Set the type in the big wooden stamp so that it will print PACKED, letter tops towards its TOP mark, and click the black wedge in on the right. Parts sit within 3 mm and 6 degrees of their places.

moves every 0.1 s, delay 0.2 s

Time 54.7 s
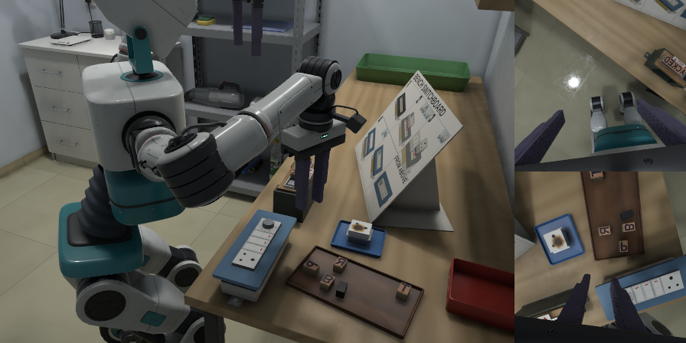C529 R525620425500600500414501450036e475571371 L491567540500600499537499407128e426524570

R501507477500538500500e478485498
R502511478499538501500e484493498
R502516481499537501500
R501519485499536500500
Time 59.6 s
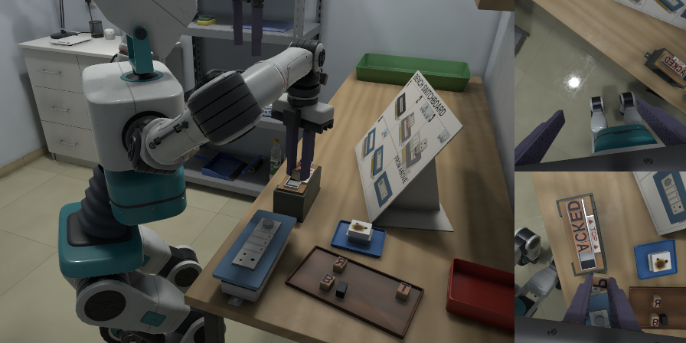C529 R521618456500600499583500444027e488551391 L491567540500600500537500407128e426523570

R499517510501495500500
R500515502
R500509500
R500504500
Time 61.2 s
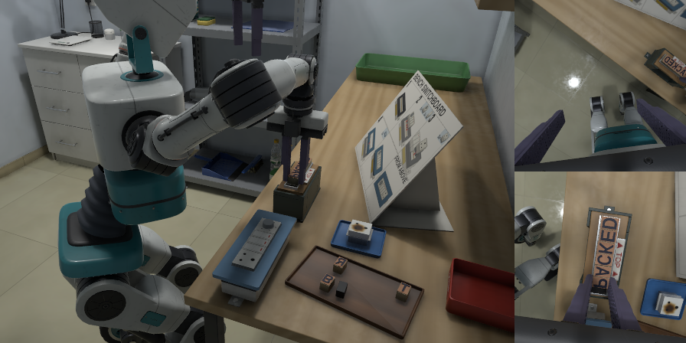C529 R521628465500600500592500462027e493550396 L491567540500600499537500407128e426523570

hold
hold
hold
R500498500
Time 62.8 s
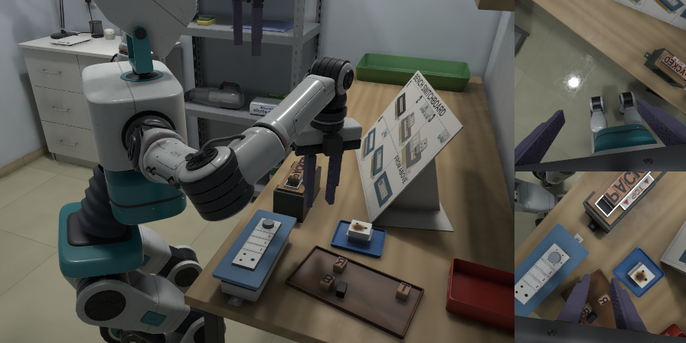C529 R532620424500600501594500534036e483578372 L491567540500600499537499407128e426523570

R511503461499478500500
R508504470499484500500e494509496
R507504474498486499500e494502497
R507504476498487499500e494501497
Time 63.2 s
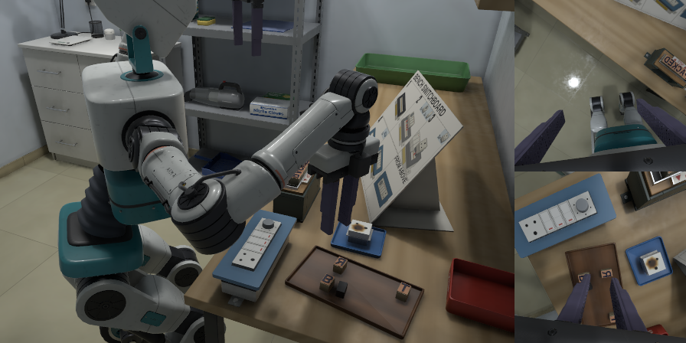C529 R536621406499600501577500564036e480587369 L491567540500600499537499407128e426523570

R505508482499489500500e495503497
R504510488499491500500e494500497
R503511490499492500500
R502512490499492500500
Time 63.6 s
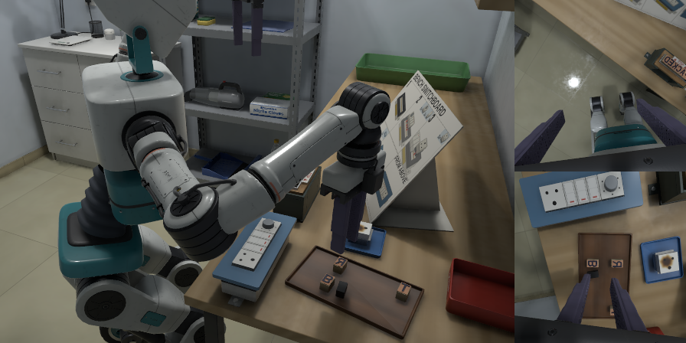C529 R538624398500600500564500576036e477588368 L491567540500600499537499407128e426524570

R502512490500492499500
R502513491500492499500
R502517493500493500500
R502520495500493500500
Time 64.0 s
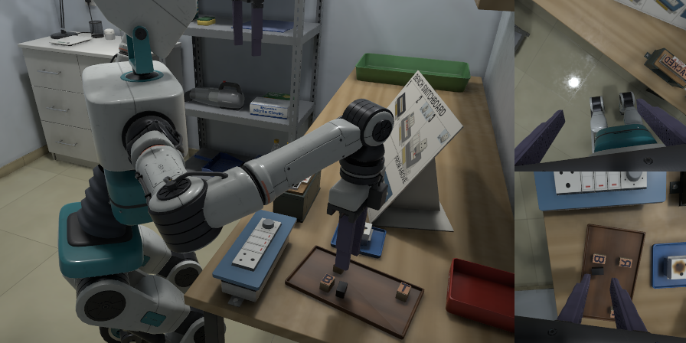C529 R539630394500600500554500584036e472582366 L491567540500600499537499407128e426524570

R501515497
R500508500
R500503500500499500500
R500501500
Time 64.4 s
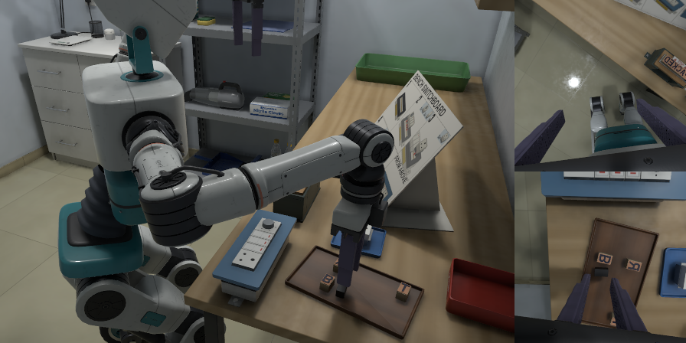C529 R540636393500600500549500587036e470581366 L491567540500600499537500407128e426524570

hold
hold
R500500501500495500500
R499500502500491500500
R499500502500494500500
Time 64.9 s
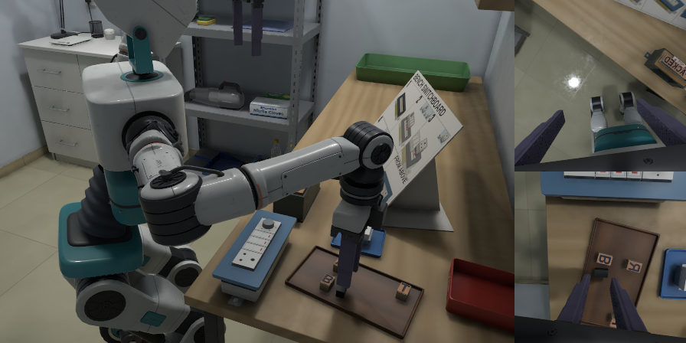C529 R540637393500600500547500588036e470581366 L491567540500600499537500407128e426524570

hold
hold
R500508500
R500516500
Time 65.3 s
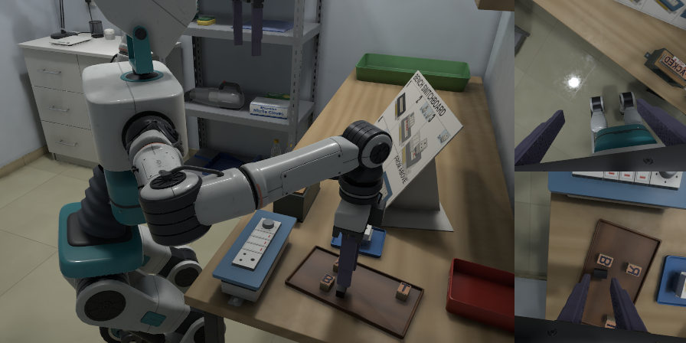C529 R539637393500600500541500591036e470581366 L491567540500600499537500407128e426524570

R500517500
R500514500
R500512500
R500510500500500500480
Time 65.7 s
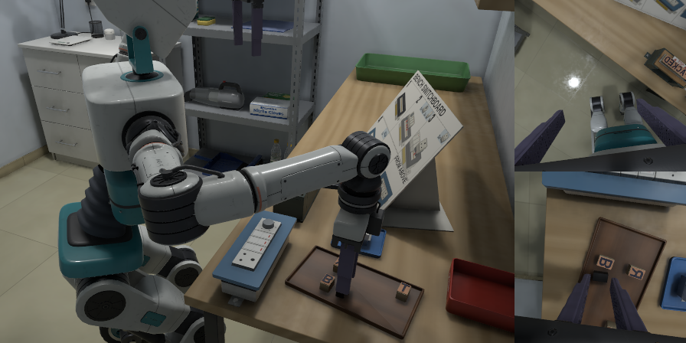C529 R539643394500600500541500591036e470580366 L491567540500600499537500407128e426524570

R500506500
hold
R500500500
R500498500
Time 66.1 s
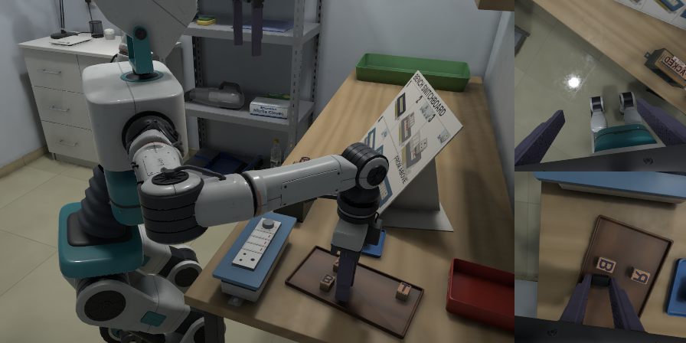C529 R539646394500600500541500591027e470580366 L491567540500600499537500407128e426524570

R500488500
R500474500500501500500
R499461503500508500500
R498454508500517500500e509501503
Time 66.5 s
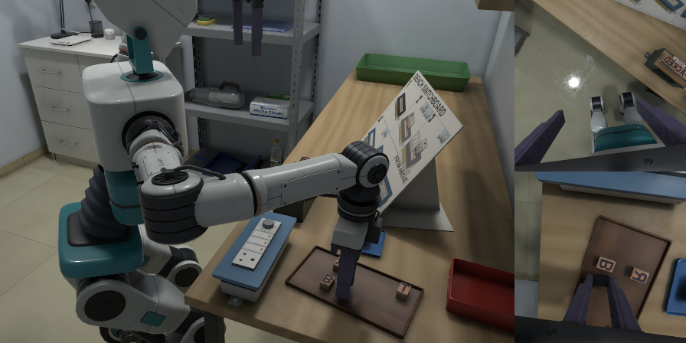C529 R539642394500600500541500591027e470580366 L491567540500600499537500407128e426524570

R494456518500524500500e507484506
R489462530500530501500e498460510
R486474542500532501500e497456513
R485486550501533500500e499463515
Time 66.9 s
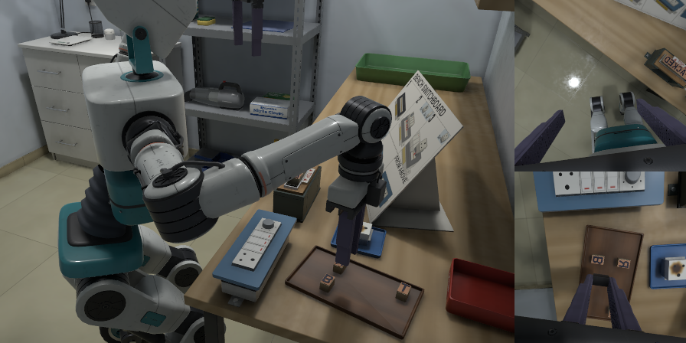C529 R538623399500600500565500576027e472572369 L491567540500600500537500407128e426523570

R484495552501533500500
R483498552502533500500
R483500552502533499500e504472519
R483501552502534499500e505471523
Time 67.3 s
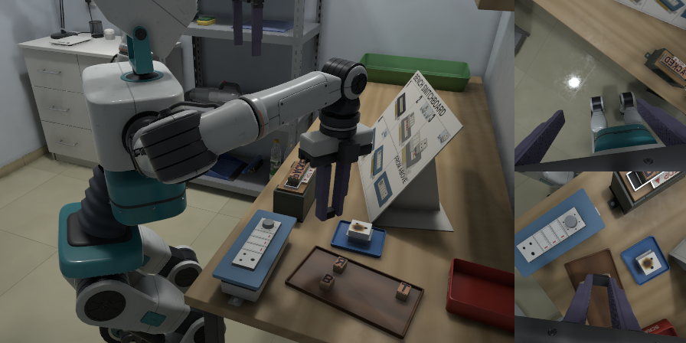C529 R531618421500600498594501535027e472555377 L491567540500600500537500407128e426524570

R483501553502533500500
R483501552502532500500e507472531
R484502549501526500500e514485524
R486504543502518500500e519496518
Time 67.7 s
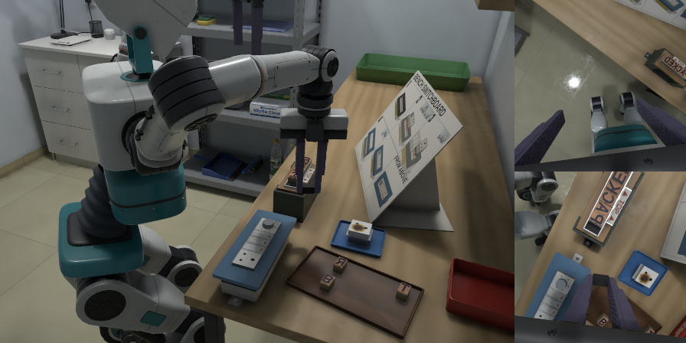C529 R524618444500600499599500485027e475541390 L491567540500600500537500407128e426523570

R491511528502510500500e515502510
R496517513e510504504
R499515504
R500510500
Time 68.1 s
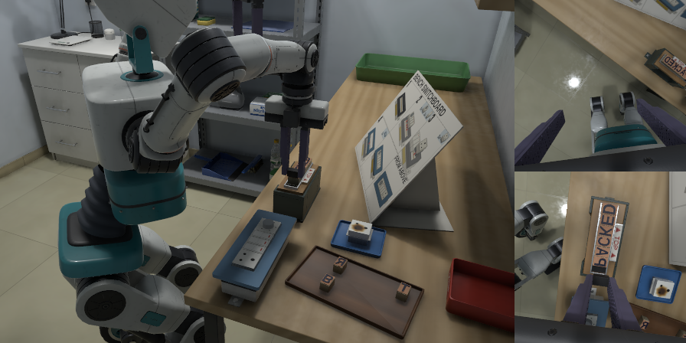C529 R519621459500600499593499462027e482541396 L491567540500600500537500407128e426524570

hold
R500501500
hold
hold
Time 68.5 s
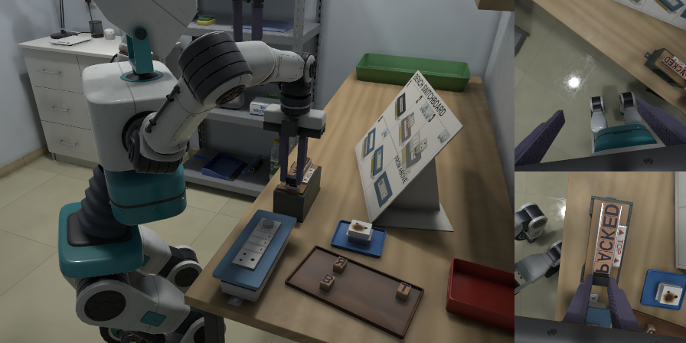C529 R518625460500600500593500462027e483541396 L491567540500600499537500407128e426524570

R501501501
R501502503e506504500
R501503503e508507498
R501504500e506507497
R500504500e504504498
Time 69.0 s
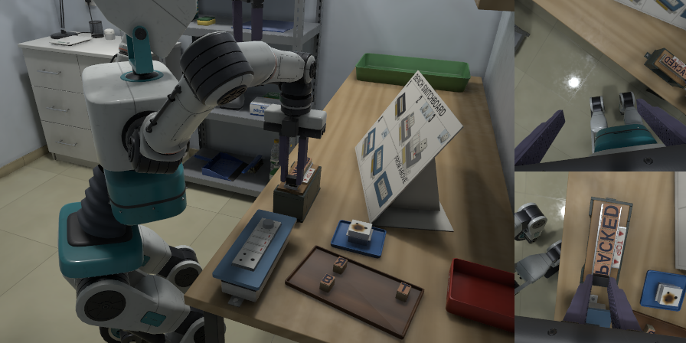C529 R519626461500600500593500462027e485543396 L491567540500600499537500407128e426524570

R499505500
R500506500
R501507500
R501509500
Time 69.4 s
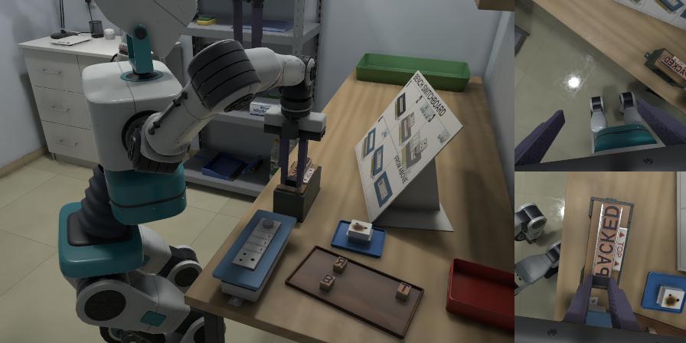C529 R519628460500600500593500462027e486544395 L491567540500600499537500407128e426523570

R501511500
hold
R501511500
hold
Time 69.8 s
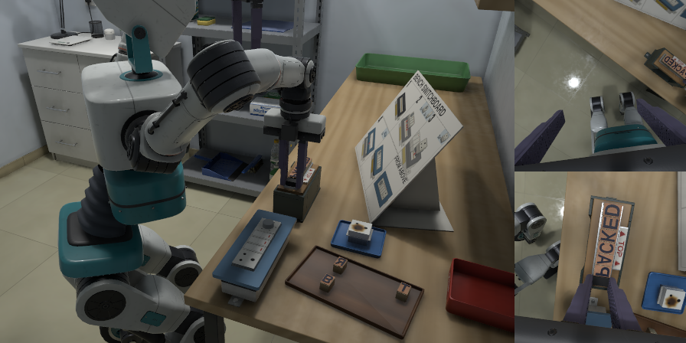C529 R519628460501600500593500462027e486544395 L491567540500600499537499407128e426523570

hold
R501505500
R500500500
R501498500
R501497500
hold
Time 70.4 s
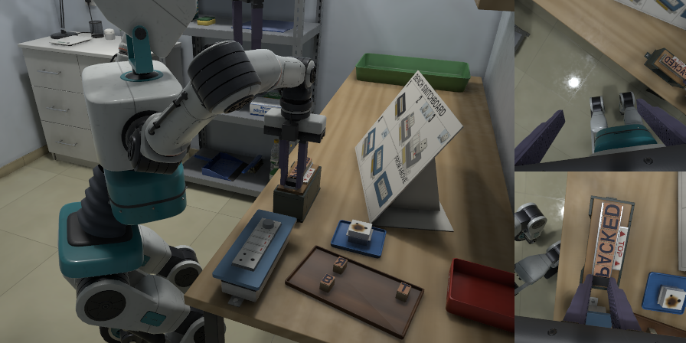C529 R519628460500600500593500462027e486544395 L491568540500600499537500407128e426524570

R500498501
hold
hold
R500501500
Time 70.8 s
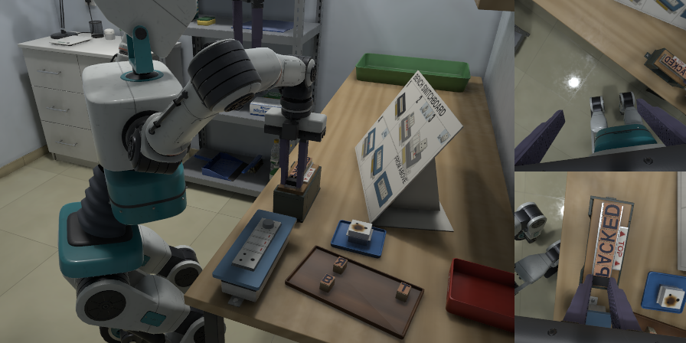C529 R519627460500600499593500462027e486543395 L491567540500600499537500407128e426523570

R500503500501500500510
R500502500501500500507
hold
hold
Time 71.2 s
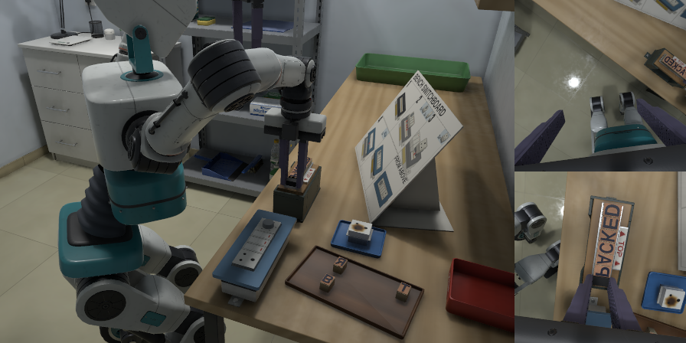C529 R519628460500600500593500462027e486544395 L491567540500600500537500407128e426523570

R500499500
R500490500
R500480501
R501469503
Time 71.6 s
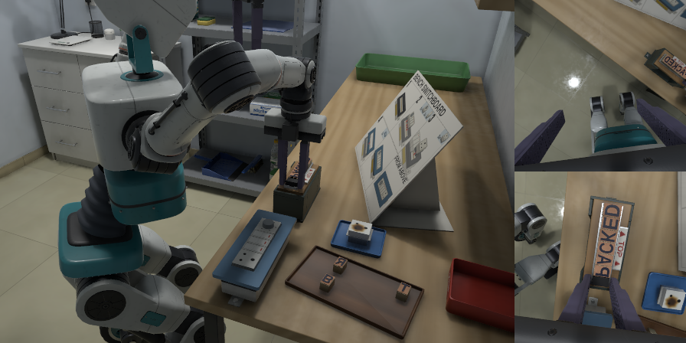C529 R519627460500600500593500462034e485544395 L491567540500600499537500407128e426523570

R503461507499500500540
R505460513499500500540e503493512
R506464517500500500540e512499513
R506473516500500501540e513500513
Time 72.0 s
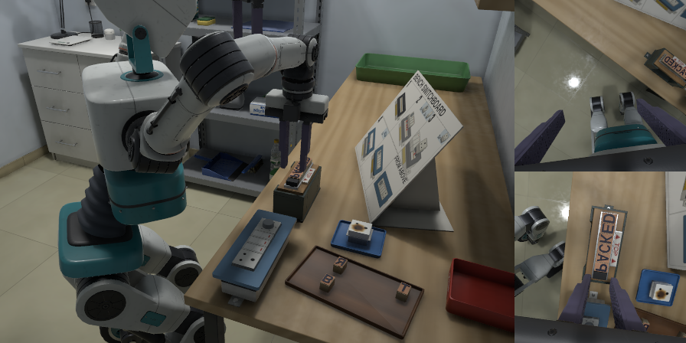C529 R520612463501600500593499462034e484540398 L491567540500600500537500407128e426523570

R505482513500500500540e508498512
R504490508500500500520
R502494504
hold
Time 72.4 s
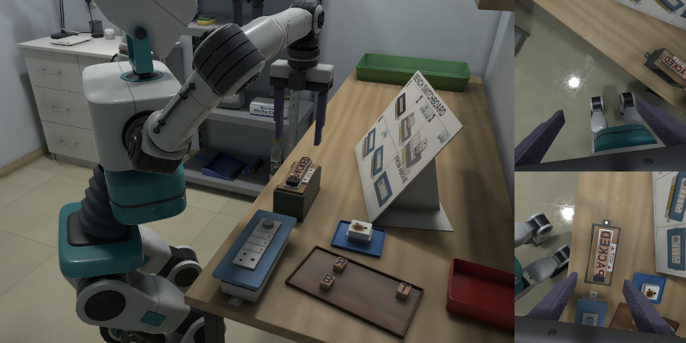C529 R522601469500600500593500462090e487539403 L491567540500600500537500407128e426524570

hold
hold
hold
hold
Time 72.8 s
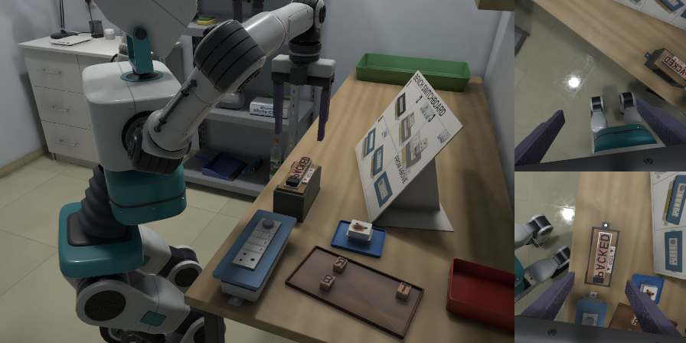C529 R523600470500600500593500463090e487539404 L491567540500600499537500407128e426524570

hold
hold
hold
hold
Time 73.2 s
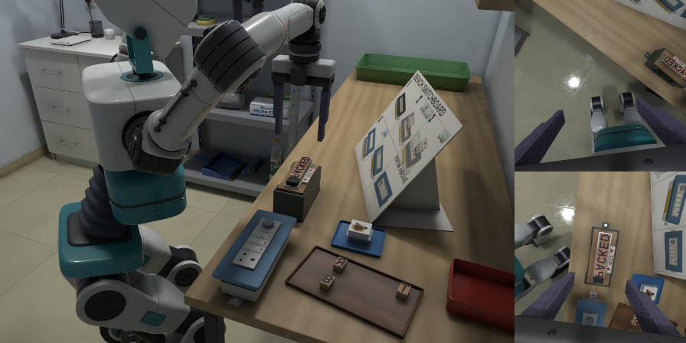C529 R523600470500600500593500463090e487539404 L491567540500600499537500407128e426524570

hold
hold
hold
hold
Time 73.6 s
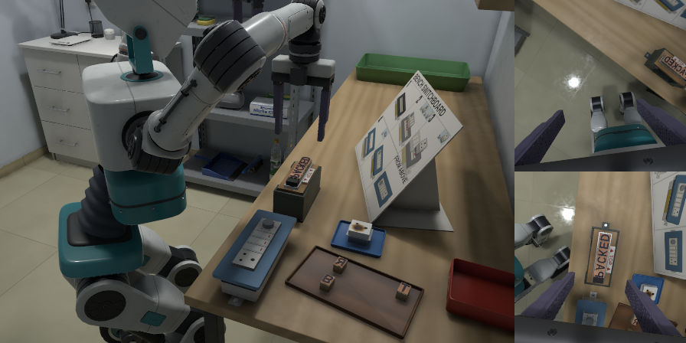C529 R523600470500600500593500463090e487539404 L491567540500600499537500407128e426524570

done
